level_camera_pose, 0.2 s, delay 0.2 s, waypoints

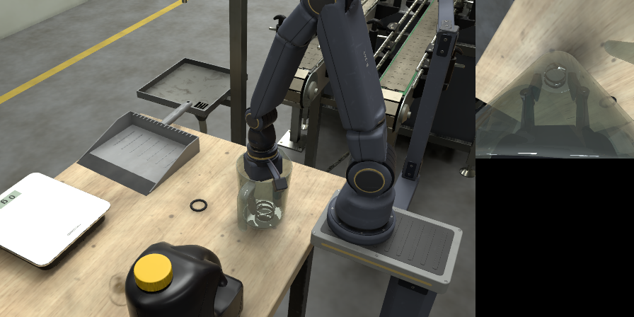R 58 744 815, 6 100 -4, -93 4 -36, 48. Camera 782, 0 60 80, 100 0 0
R515686454506600496407504464048

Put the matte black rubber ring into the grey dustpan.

R515681454506600496407504464048
